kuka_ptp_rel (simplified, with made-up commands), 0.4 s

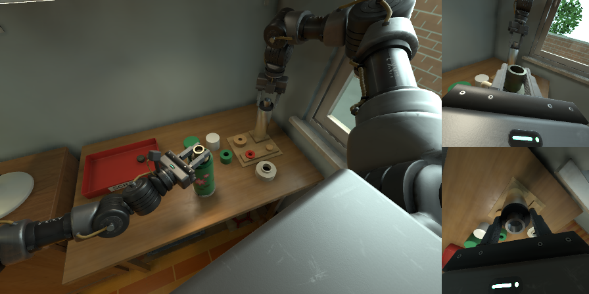R joints 115 52 -131 75 -73 20 -20, 543 -542 206, 0 0 -100, -76 -64 0, 59. L joints 66 13 -109 107 26 -16 -120, 448 -180 230, 26 -97 0, -97 -26 0, 33. Torso joints 748. Base. Camera 116 -42 660, 55 -35 -76, -54 -84 0

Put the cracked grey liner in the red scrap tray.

R: PTP_REL {A1 -0.18, A2 -0.05, A3 -0.01, A4 -0.27, A5 0.05, A6 0.08, A7 0.06}
R: GRIP(73.6)
L: PTP_REL {A1 0.02, A2 -0.03, A3 0.08, A4 0.09, A5 -0.05, A6 -0.10, A7 0.05}
L: GRIP(23.5)
